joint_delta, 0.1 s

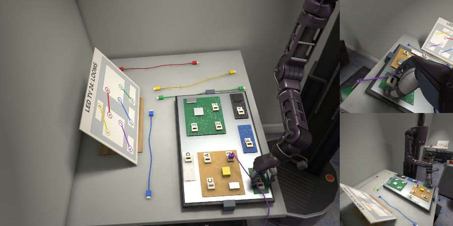R joints 11 7 -30 83 -26 -71 97, 498 -105 77, 27 18 -95, 57 -82 1, 29, tips 13 11 105, 13 68 105, 5 37 62, -8 34 55, -18 33 50. Torso joints 880. Base. Camera 1019 -71 1040, -50 -38 -78, -55 83 -6

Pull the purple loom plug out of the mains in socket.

R502503503507505496493501t500499500i500501500m500500500r500500500l500500500 B500500500
